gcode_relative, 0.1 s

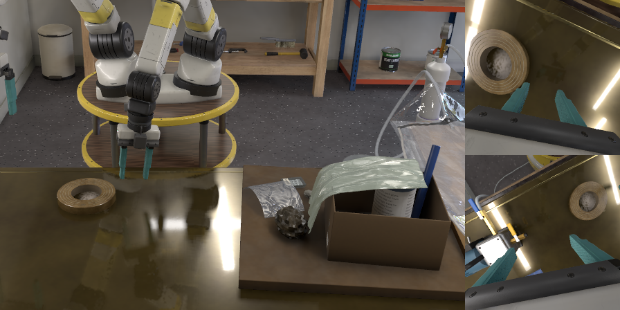R 577 -448 286, 0 0 -100, 27 96 0, 110. L 581 -87 78, 3 -13 -99, -15 98 -13, 55. Camera 2130 -46 949, -88 13 -46, 13 99 4

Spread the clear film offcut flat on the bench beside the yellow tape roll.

T1 G91 G1 X0.1 Y0.1 Z0.0
T2 G91 G1 X2.3 Y23.2 Z1.9 A-2.3 B-0.4 C0.3 S54.7
